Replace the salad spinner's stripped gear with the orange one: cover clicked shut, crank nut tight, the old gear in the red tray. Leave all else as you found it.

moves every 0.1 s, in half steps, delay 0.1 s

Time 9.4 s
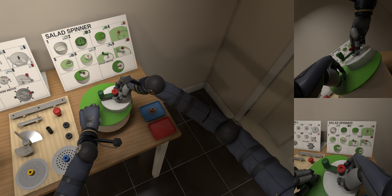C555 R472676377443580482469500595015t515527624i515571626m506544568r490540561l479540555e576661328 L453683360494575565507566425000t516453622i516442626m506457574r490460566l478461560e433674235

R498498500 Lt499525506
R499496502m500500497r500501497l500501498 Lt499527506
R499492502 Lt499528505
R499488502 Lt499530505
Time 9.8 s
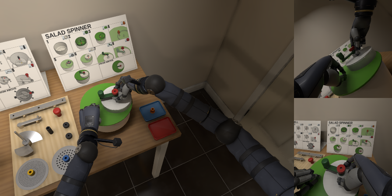C555 R472675377443580481469500595015t515527624i515571626m506544565r490540558l478540552e576661328 L453683360494575566507566425000t515455623i516442626m506457574r490460566l478461560e433674235

R499486502t504534486m500501498r500501499l500501499 Lt499531505
R499482502 Lt499532505
R499480502 Lt499533504
R499494502t504529489i506466487m500501499r500501499l500501499 L498530500t499534504
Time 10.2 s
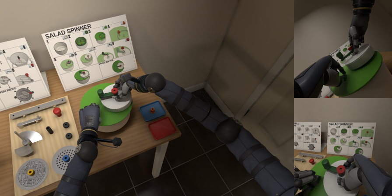C555 R472672377443580482469500595015t515527624i515570626m506545563r490541557l478541552e576659328 L453683361494575566507566425000t516456623i516443626m506457574r490460566l478461560e433674235

R499500502t503521493i504473492 Lt499535504
R499502502t503525491i505471490
Rt503529489i506468488r499501499
Rt503534487i506466486 Lt499535504
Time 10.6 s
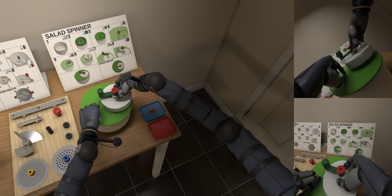C555 R472672377443580481469500595017t516525624i514569626m506545562r490542556l478542551e576659328 L453683361494575566507566425000t516457622i516443626m506457574r490460566l478461560e433674235

Rt503536485i507463484
R497502503
R495504505 Lt499535505
Rt504536485 Lt498535505
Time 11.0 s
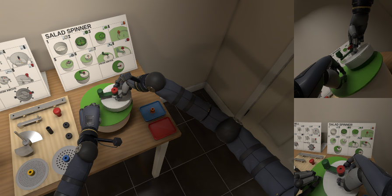C555 R471672377443580481469500595016t515526624i515569626m506545562r490543556l478542551e576659328 L453683361494575566507566425000t516458622i516444625m506457574r490460566l478461560e433674235

Lt498536505
Lt498536504
hold
hold
Lt498536503
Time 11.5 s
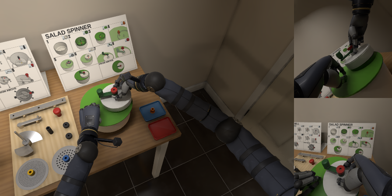C555 R471672377443580481469500595016t515526624i515569626m506545562r490543556l478542551e575659328 L453682360494575566507566425000t516459623i516444625m506457574r490460566l478461560e433674235

R499502502 L496530501
R499498502 L498514500t498537504
R499492502 L500498500t497536504
R499484502 L500490500
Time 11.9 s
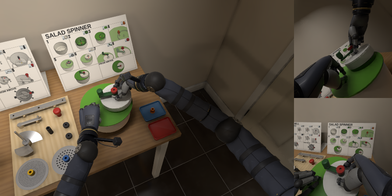C555 R471671377443580481469500595016t515526624i515569626m506545562r490543556l478542551e576658328 L453680361494576565507565425002t515467625i516444625m506457574r490460566l478461560e433673235

R498478500 L498490499t498527501
R498476500 L498486499t498520500
R503474503 L500482498498498499500t499519499i499493500
R522480515e511496504 L502486501498494492500t500517498i499489500
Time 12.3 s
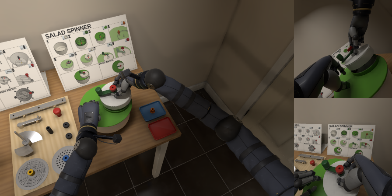C555 R471667377443580481469500595016t516526624i515569626m506545562r490543556l478542551e575655329 L453677361494577564508564424021t514487627i516444625m506457574r490460566l478461560e432670236

R543484527 L503490503497490486500t501509498
R563482539 L506492507495484479500t501500499
R575474546 L506488507494482475500t501486500
R577468548 L506484507494480475500t501480500
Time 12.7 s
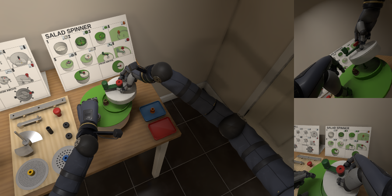C555 R483662385443580481469500595016t516526624i515569626m506545562r490543556l478542551e583654332 L454674362499579561525559423034t514494625i515433625m506456574r490460566l478461560e434671240

R575468546 L504480507494480475500t501481500
R575468546 L506478509494480473500
R572472545e532490507 L506478509494480473500t500494499e513492530
R560482537 L506478507494478475500
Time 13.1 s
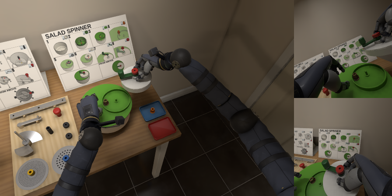C555 R499656395443580481469500595016t516526624i515569626m506545562r490543556l478542551e591651334 L455670363506581558547549426015t515475625i515433625m506456574r490460566l478461560e437671246

R543490527 L506480507494478475500
R522494513 L504482507494480473500
L504486507494480473500
L504492507494480473500
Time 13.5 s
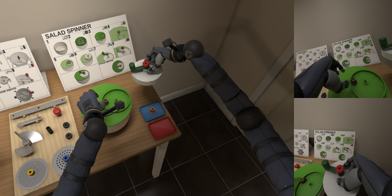C555 R505655399443580481469500595016t516526624i515569626m506545562r490543556l478542551e594650335 L456667365513582556564536432014t515474624i515433625m506456574r490460566l478461560e441670252

L503494505494480475500
L503500505494480475500
L503506503494480475500
L502516501494480473500
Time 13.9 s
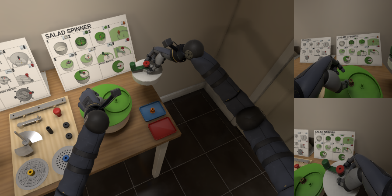C555 R505655399443580481469500595016t516526624i515569626m506545562r490543556l478542551e594650335 L457666366522581555581517443014t515474624i515433625m506456574r490460566l478461560e445670257

L500520502494482475500
L500522502495484481500
R502498500 L500518500496488484500
L500510500
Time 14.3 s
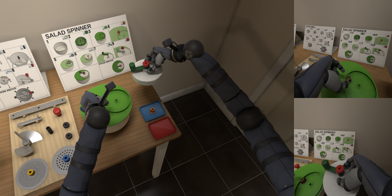C555 R505655399443580481469500595016t516526624i515569626m506545562r490543556l478542551e594650335 L458670367527579555588503452014t515474624i515433625m506456574r490460566l478461560e448672259

hold
hold
hold
hold
